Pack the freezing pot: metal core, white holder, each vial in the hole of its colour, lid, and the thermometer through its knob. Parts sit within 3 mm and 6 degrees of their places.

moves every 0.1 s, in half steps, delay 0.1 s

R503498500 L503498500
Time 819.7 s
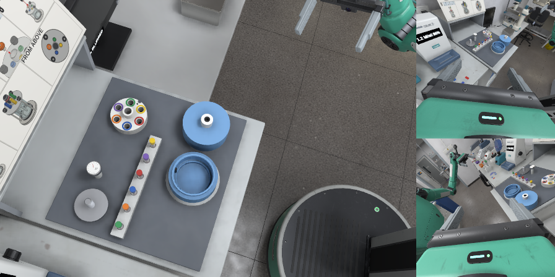C569 R569659357458532415421534551110e647715410 L507668205475543587596500527110e595699146

R502498499498500501500
R498492494495496504500
R491482485489492509500e484500495
R482468474483486514500e476498496
R474456467474482518500e467500490
R465444461464480523500e456502483
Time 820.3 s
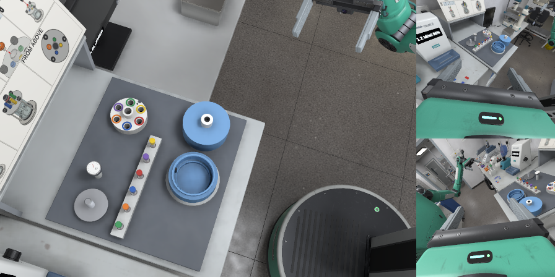C569 R566656354462523411417534544110e645716409 L507668205475543587596500527110e595699146

R454432457457480526500e446502479
R443422456451482525500e436498476
R430416456444488523500e429494471
R414414458440494521500e424490468
R395418460440500514500e419484464
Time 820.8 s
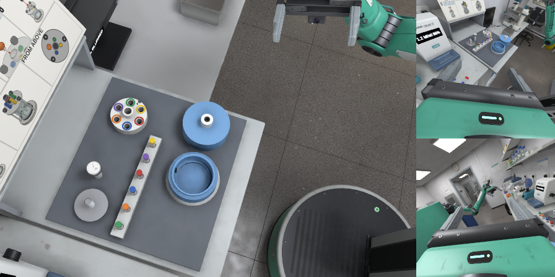C569 R552638343477479405405527517110e630715404 L507668205475543587596500527110e595699146

R373432457441508503500e414478461
R351450446447518493500e411472458
R333476432456526483500e409466455
R320506419469532471500e407456453
R315542403486536460500e412450452
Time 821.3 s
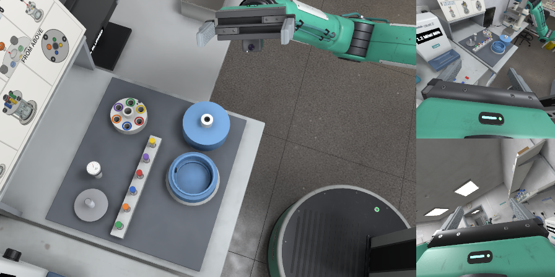C569 R517623329469437429406533513110e607708394 L507668205475543587596500527110e595699146

R321576388504538454500e415442450
R337606382522540450500e421436450
R357632386539538449500
R383650396553534448500e432428452
R406658416563530451500e437424452
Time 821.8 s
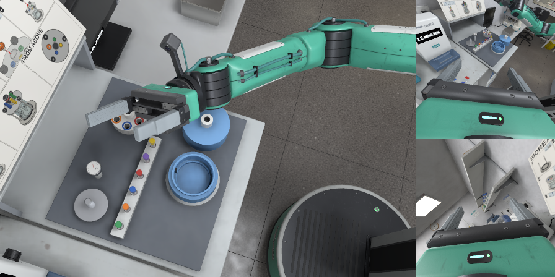C569 R472645300427463443434561544110e586693380 L507668205475543587596500527110e595699146

R432658439568526454500e444424455
R453648466571522457500e453426456
R471632489569516461500e460430458
R483610508564512465500e466432460
R494590522558510470500e472440464
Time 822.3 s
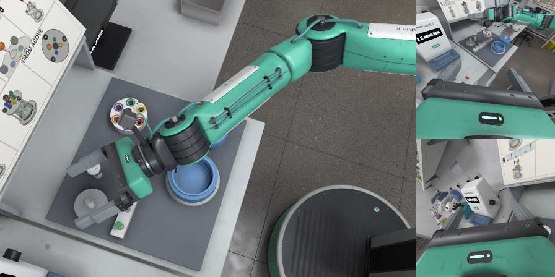C569 R454684285413526458469539587110e573676369 L507668205475543587596500527110e595699146

R499566528550508473500
R502548529541506478500
R504532528532504483500
R506520521521502488500
R506508511511502494500
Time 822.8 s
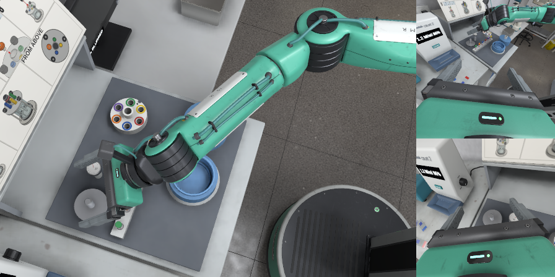C569 R453702291420557481480504598110e568664362 L507668205475543587596500527110e595699146

R505502506
hold
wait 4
R504496502
R506494501
hold
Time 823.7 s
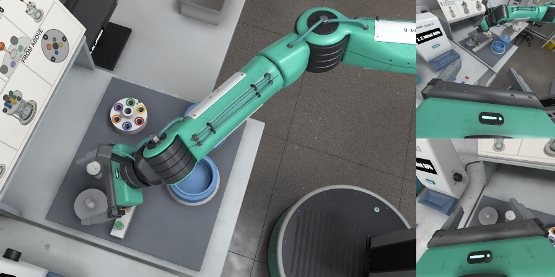C569 R453703293422560485481500598110e568664361 L507668205475543587596500527110e595699146

R504496502
hold
R502498503500500500470
R501514502
R499540498500500500460
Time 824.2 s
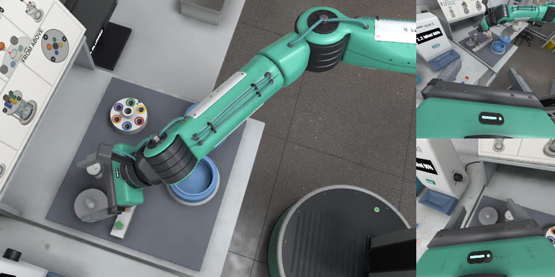C569 R454703293422560485481500598087e568663362 L507668205475543587596500527110e595699146

R498564497500498500460
R496572495
R496566495
R496550498
R497530500
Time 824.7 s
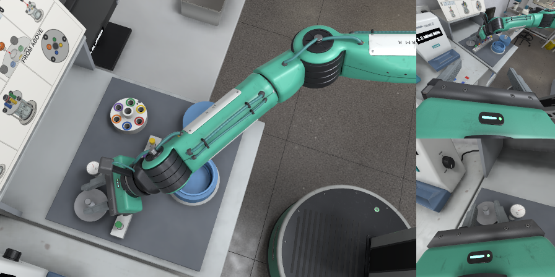C569 R452719292422560484480500598040e569671357 L507668205475543587596500527110e595699146

hold
hold
R504496502499500498470
hold
hold
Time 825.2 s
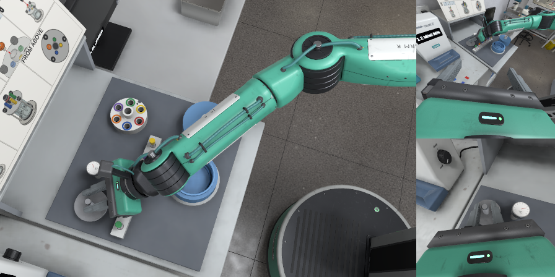C569 R451722291422561484480501598016e569673354 L507668205475543587596500527110e595699146

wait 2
R501490502501500502494
R501476502
R516450505
R537424512e499464551
R563424519
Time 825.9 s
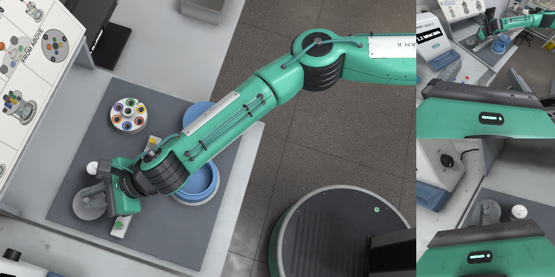C569 R452718292422561484480500598015e569671357 L507668205476543587596500527110e595699146

R588448525
R603474531
R609490532
R611498532
R611500532
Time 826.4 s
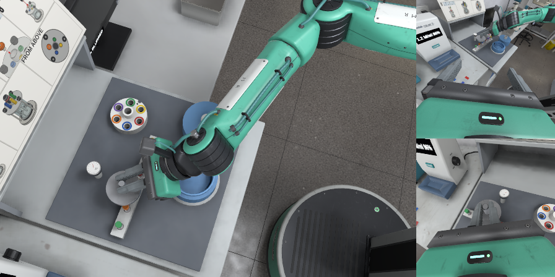C569 R476706299422560484480500598015e577668384 L507668205475543587596500527110e595699146

R611498532
R610498531
R599502529
R580506524
R552506515
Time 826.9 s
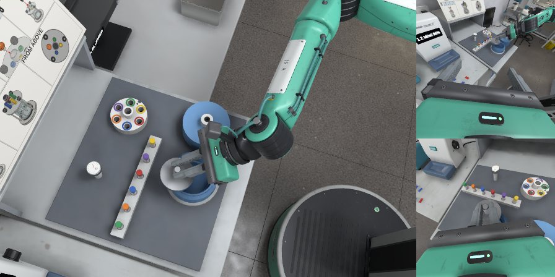C569 R501706306422560484480500598015e586670398 L508668205475543587596500527110e595699146

hold
hold
R503498500498502501500
hold
hold
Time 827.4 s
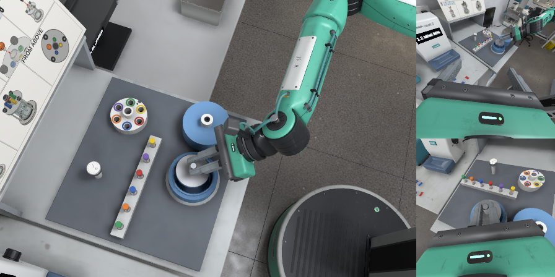C569 R507707308422560484480500598015e588671401 L507668205475543587596500527110e595699146

hold
R504502499499498498500
R506510498
R504524499
R504534499
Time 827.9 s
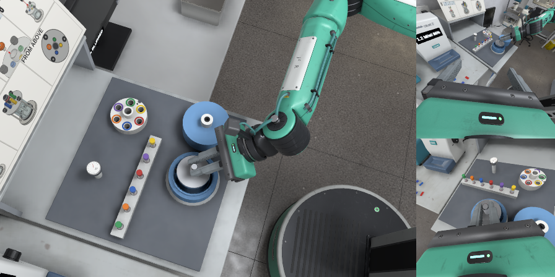C569 R508709307422561483480501598015e589672401 L507668205475543587596500527110e595699146

R503540500
R504538502
R502530503
R504522502
R503510500
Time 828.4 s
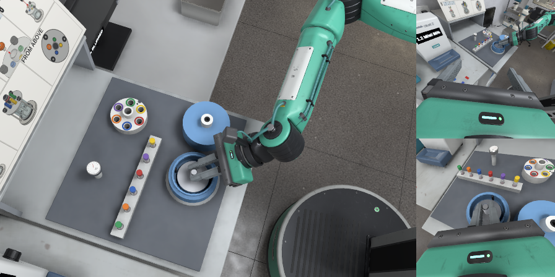C569 R508718307422561483480501598015e590677400 L507668205475543587596500527110e595699146

R503502500
hold
hold
R503502500502500499513
hold
R501500502
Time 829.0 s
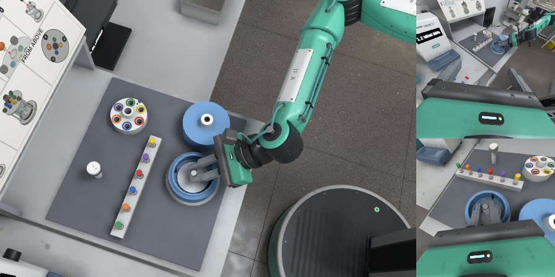C569 R508720307422561484480501598028e590677400 L507668205475543587596500527110e595699146

hold
R502484503
R504460502
R496448508498506501500
R486456518499518498500
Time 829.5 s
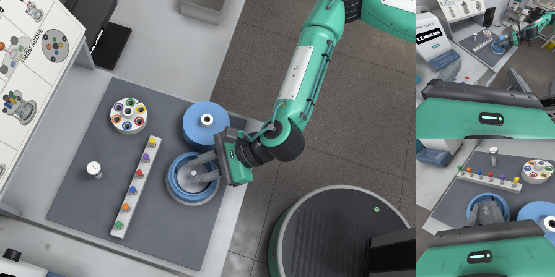C569 R508715308422561484480500598028e589676400 L507668205475543587596500527110e595699146

R474470528499526498500
R466482534500532500500
R464492538500538500505
R465496540500538500500
R465498540499538498503
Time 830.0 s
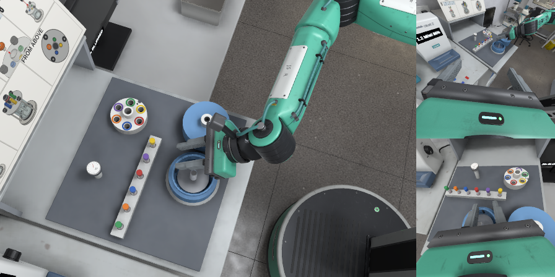C569 R500710315422562505507501600033e585673396 L507668205475543587596500527110e595699146

R466498541499538498500
R465498540500538500504
R465498540502538499500
R465498540500538497504
R465496540499538498500
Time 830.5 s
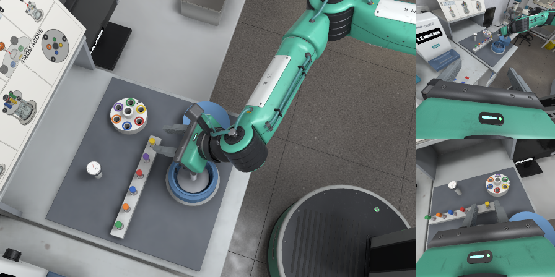C569 R489710326429563531540500591045e580674387 L507668205475543587596500527110e595699146

R465496540500538500503
R467498539500538500500
R467500539500538500503
R467504539500536500500
R467510539498536501500
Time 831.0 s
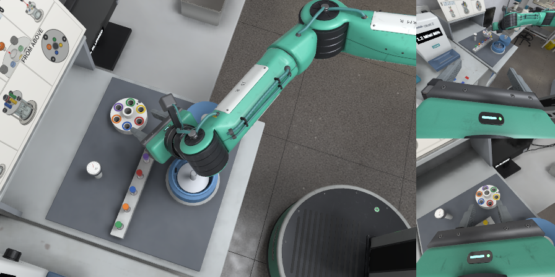C569 R479711336444564553569500572050e574673375 L507668205475543587596500527110e595699146

R468518540497536500500
R470520536499534498500
R477516528500528500500
R486510518500518500500
hold
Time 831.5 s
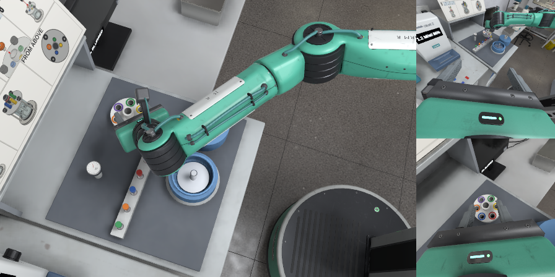C569 R471716344463565566587500549050e570673360 L507668205475543587596500527110e595699146

hold
hold
hold
hold
R503500500
hold
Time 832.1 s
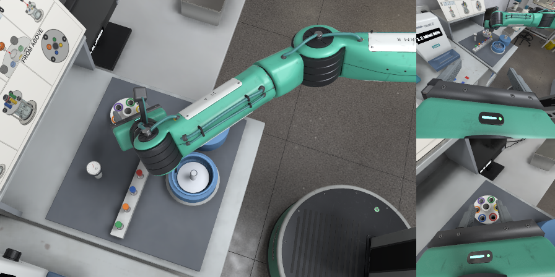C569 R471716345464565567588500548050e569672358 L507668205475543587596500527110e595699146

hold
hold
R497512510501500502500
R494526515
R495534516
R496528511
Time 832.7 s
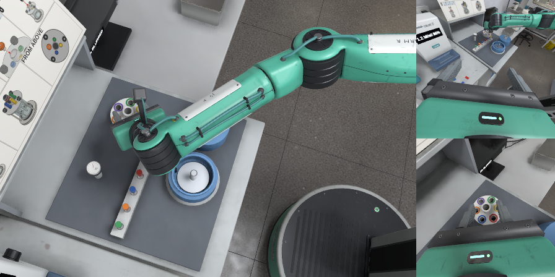C569 R470719346464565567588500548050e569674357 L507668205475543587596500527110e595699146

R499518506
R502504503
R504498502
R504498502500500500468
hold
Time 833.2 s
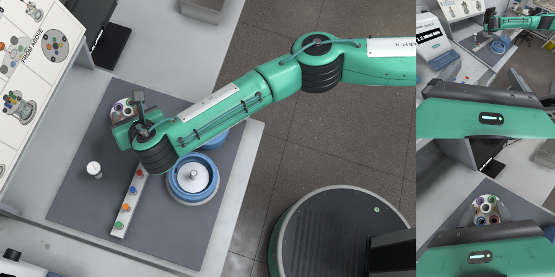C569 R469723347463564567588500548050e570675356 L507668205475543587596500527110e595699146

hold
hold
R504494502
R504484502
R503470500500498500500
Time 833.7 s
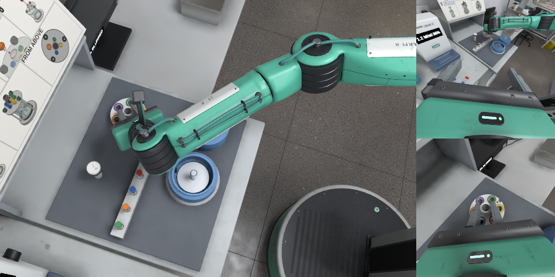C569 R469723347463564567588500548024e570675356 L507668205475543587596500527110e595699146

R508458494500490500500
R516452488498480501500
R524454482500472503500
R528460478501466502500
R530464474502462499500e517490560
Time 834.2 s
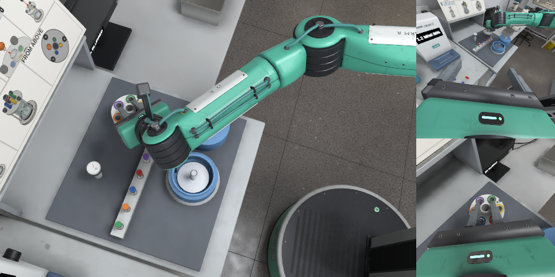C569 R471714345455564562581501559024e571673366 L507668205475543587596500527110e595699146

R529466472500462500500e517486558
R528470471500462500500
R527478473500462500500
R529486472499462498500
R529492472499462498500
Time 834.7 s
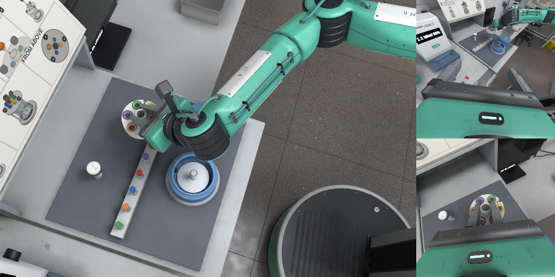C569 R479706337436564543556500583024e576671382 L507668205475543587596500527110e595699146

R531496471500462500500
R532498473500462500500
R532500473500462500500
R529498472500462500500
R529498472498462501500
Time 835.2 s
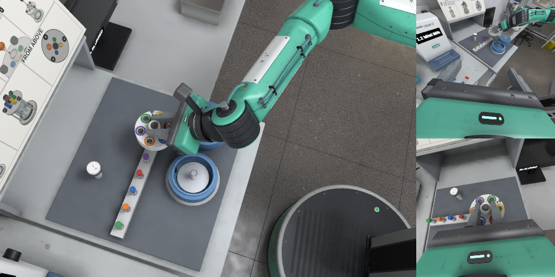C569 R486705329426564519525500597024e583671393 L507668205475543587596500527110e595699146

R529498472498462501500
R529498472500462500500
R531498471500462500500
R531498471500460500500
R532498473500460500500
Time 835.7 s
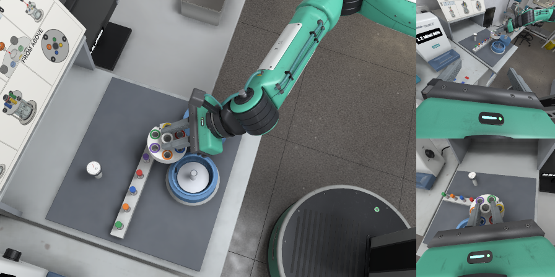C569 R493705321423564492490500600024e589670402 L507668205475543587596500527110e595699146

R531496471500462500500
R531498471500462500500
R532500473500462500500
R532500473500462500500
R532500473500462500500
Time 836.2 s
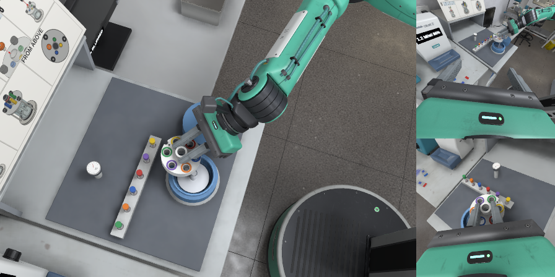C569 R501705314431564466456500590024e593666408 L507668205475543587596500527110e595699146

R530502474500462500500
R526500478500468500500
R520500484500476500500
R512500493500486500500
R506500498
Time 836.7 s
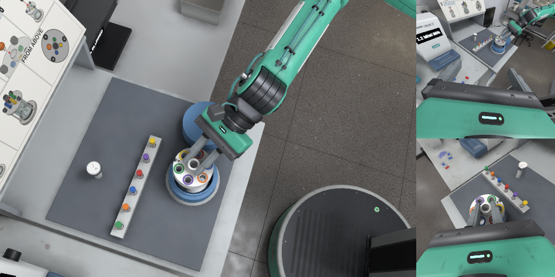C569 R508706307444564447432500573024e594661410 L507668205475543587596500527110e595699146

hold
hold
R503502500
R503510498499502498500
R503522498
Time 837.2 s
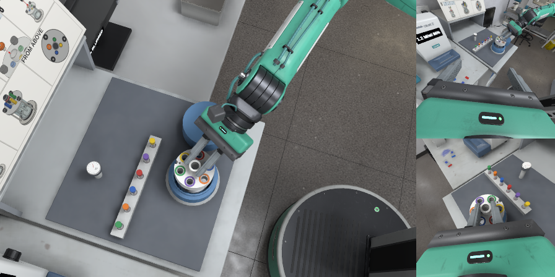C569 R508706307445564446430500572024e594661410 L507668205475543587596500527110e595699146

R503532500
R501536502
R503538500
R503532500
R504522502
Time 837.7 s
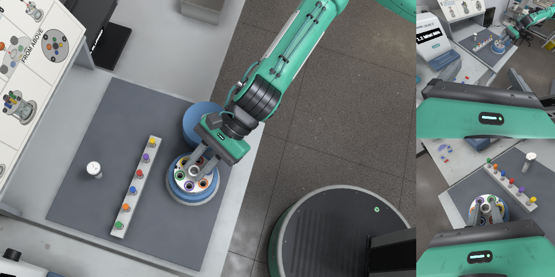C569 R508714306445564446431501572024e594665409 L507668205475543587596500527110e595699146

R504510502
hold
hold
hold
R503502500502500499513
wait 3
